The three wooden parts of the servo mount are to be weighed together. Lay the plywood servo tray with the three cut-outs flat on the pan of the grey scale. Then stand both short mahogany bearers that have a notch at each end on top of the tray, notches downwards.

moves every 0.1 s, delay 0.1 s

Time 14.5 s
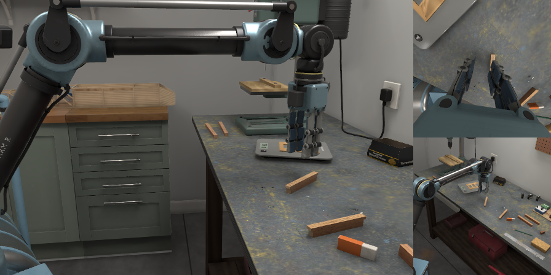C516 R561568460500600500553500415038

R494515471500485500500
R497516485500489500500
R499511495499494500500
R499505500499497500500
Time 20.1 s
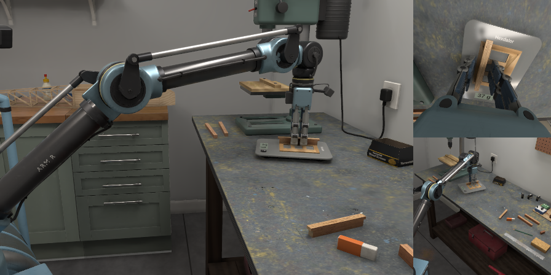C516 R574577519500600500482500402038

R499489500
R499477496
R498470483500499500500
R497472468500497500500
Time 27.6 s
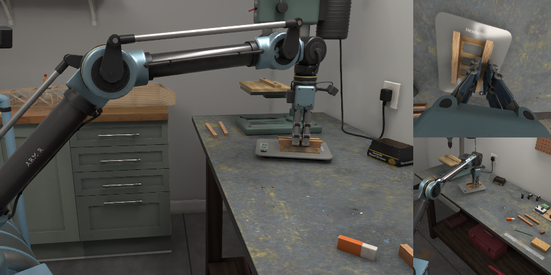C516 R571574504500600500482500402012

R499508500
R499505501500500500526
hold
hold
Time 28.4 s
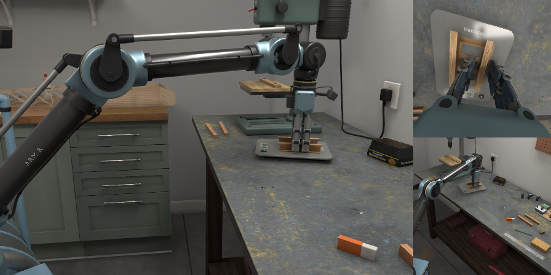C516 R571578503500600500482500402038

R499477500
R499463501
R500455501500500500540
R499453501500500500540
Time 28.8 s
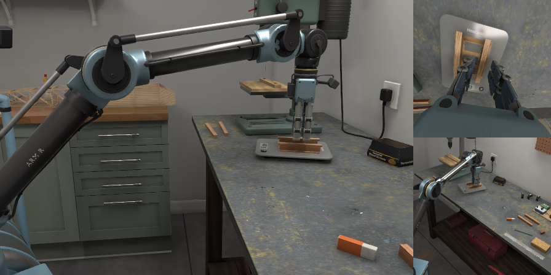C516 R571567503500600500482500402038

R499457501500500499540
R499467501500500499540
R499477501500500500540
R499489501500500500526
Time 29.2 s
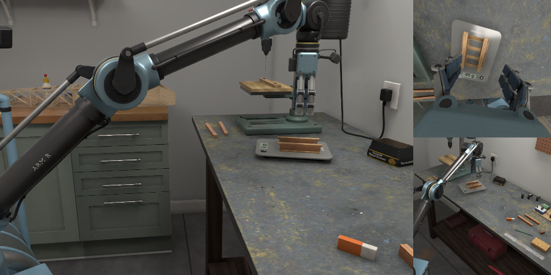C516 R571551503500600500482500402096

hold
hold
hold
hold
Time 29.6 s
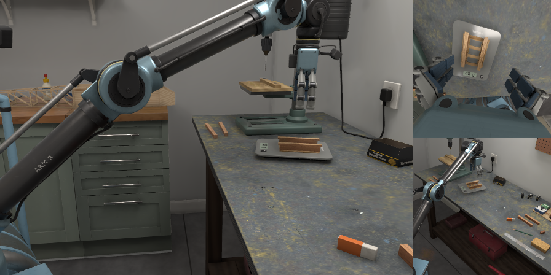C516 R571549503500600500482500402120

hold
hold
hold
hold
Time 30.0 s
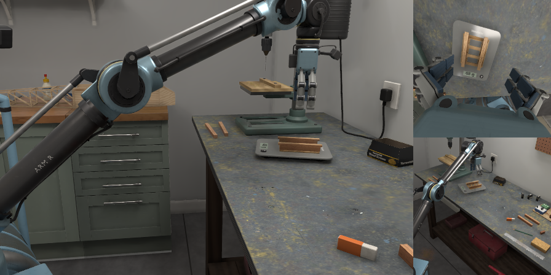C516 R571549503500600500482500402120

hold
hold
hold
hold
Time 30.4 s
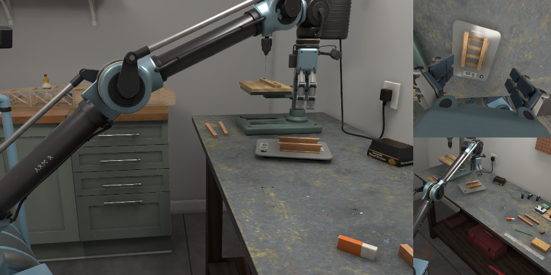C516 R571549503500600500482500402120

done
